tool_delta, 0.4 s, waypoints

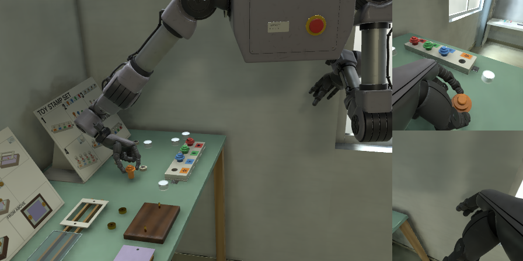R 404 527 1487, -57 82 10, 20 1 98, 96, tips 15 -12 123, 26 105 124, 5 106 125, -16 106 122, -40 102 103. L -262 711 1347, 24 79 -56, -87 -8 -49, 19, tips 15 -22 124, 22 -68 125, 5 -44 63, -12 -43 56, -28 -40 51. Base. Camera 759, -2 39 92, 100 4 0

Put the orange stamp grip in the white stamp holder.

R500500500 L506500492499500500485t502488498i499511497r500500500l500500500 B500500500
